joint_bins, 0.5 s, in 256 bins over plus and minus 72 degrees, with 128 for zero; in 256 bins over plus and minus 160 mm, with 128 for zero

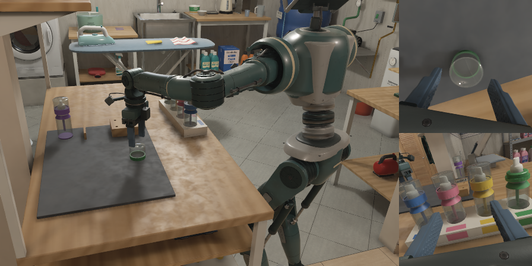R joints 49 32 -81 112 -13 -10 -114, 421 104 125, 38 92 -8, 92 -39 -1, 70. L joints 88 101 -96 100 -91 82 30, 310 558 84, 1 -1 -100, 51 -86 1, 68. Torso joints 417. Base. Camera -602 1170 639, 64 -63 -44, -69 -72 3

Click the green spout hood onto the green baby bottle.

128 128 128 128 128 128 128 162 124 126 124 127 127 119 128 158 128 128 128 128
